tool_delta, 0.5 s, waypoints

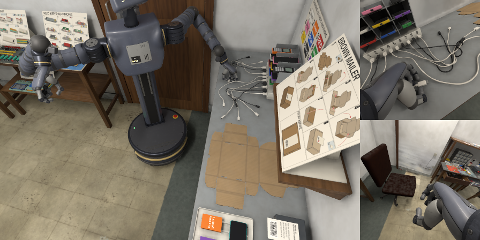R -565 623 656, 30 94 -16, -47 0 -88, 13, tips 17 28 106, 17 67 108, 6 43 74, -10 40 66, -22 39 60. L 275 1029 1170, -11 94 -31, -94 0 35, 9, tips 18 -30 106, 18 -65 107, 7 -43 74, -10 -40 66, -21 -39 60. Base. Camera 1804, -5 77 63, 100 6 0

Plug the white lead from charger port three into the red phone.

R501499500500500500501t500499500i500501499m500500500r500500500l500500500 L498500504503500501492t499496501i501509501m500500499r500500500l500500500 B500500500
